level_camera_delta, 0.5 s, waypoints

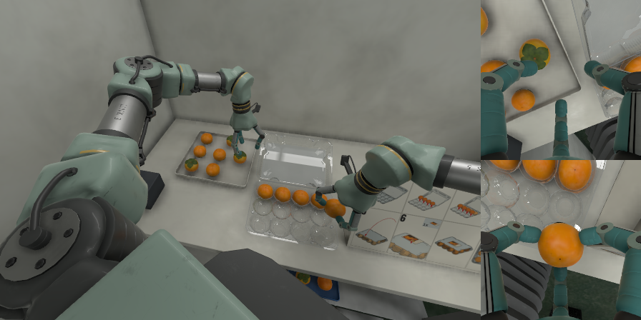R 265 504 293, -10 98 15, 88 15 -45, 47, tips 0 -34 136, 28 15 133, -26 14 132. L 21 509 564, 11 99 -10, 98 -12 -13, 65, tips 0 41 146, 35 -20 147, -36 -20 146. Base. Head 39 46. Camera 624, 0 72 69, 100 0 0

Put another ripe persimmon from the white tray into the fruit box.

R497515528480504477485t500503499i494497497m505498498 L477509530512501512501t500500500i500500500m500500500 B500500500 E500500
